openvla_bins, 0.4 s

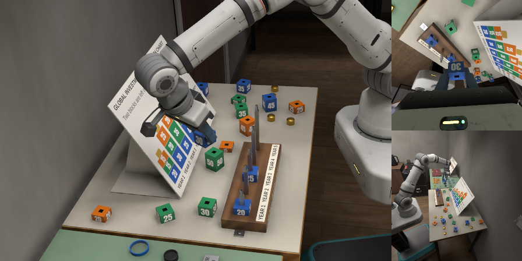R 19 7 1189, 43 51 74, -70 -33 63, 35. Base. Camera 861, -8 -84 -54

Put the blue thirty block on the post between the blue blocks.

165 133 131 138 216 185 0 128 128 128
